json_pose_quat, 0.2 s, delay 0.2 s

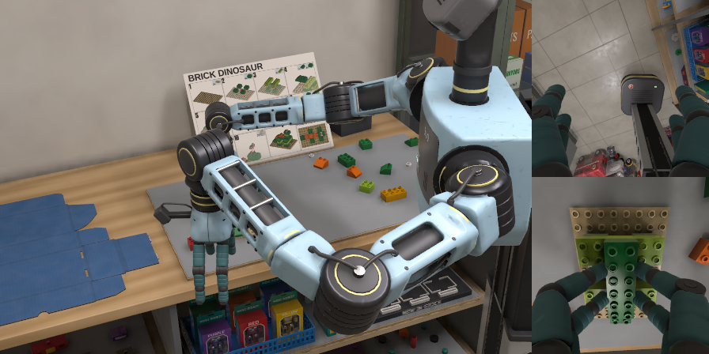R 551 -384 75, -2 -1 -100, -93 -36 2, 24, tips 18 -19 129, 19 21 130, -19 21 130, -19 -20 130. L 487 231 297, 0 0 -100, 0 -100 0, 112, tips 19 66 131, 19 -66 131, -19 -66 131, -19 66 131. Base. Camera 322 1175 1012, 7 -87 -49, -100 -6 -4
{"right": {"position": [0.551, -0.384, 0.075], "rotation": [0.007, 0.824, -0.567, -0.005], "gripper": 0.024, "thumb": [0.018, -0.019, 0.129], "index": [0.019, 0.021, 0.130], "middle": [-0.019, 0.021, 0.130], "ring": [-0.019, -0.020, 0.130]}, "left": {"position": [0.487, 0.231, 0.297], "rotation": [0.001, 1.000, 0.000, 0.000], "gripper": 0.112, "thumb": [0.019, 0.066, 0.131], "index": [0.019, -0.066, 0.131], "middle": [-0.019, -0.066, 0.131], "ring": [-0.019, 0.066, 0.131]}, "base": [0.000, 0.000, 0.000]}

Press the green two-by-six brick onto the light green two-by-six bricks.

{"right": {"position": [0.551, -0.383, 0.075], "gripper": 0.031, "thumb": [0.018, -0.024, 0.129], "index": [0.019, 0.026, 0.131], "middle": [-0.019, 0.026, 0.131], "ring": [-0.019, -0.024, 0.130]}, "left": {"position": [0.490, 0.229, 0.296], "rotation": [0.000, 1.000, 0.000, -0.001]}}
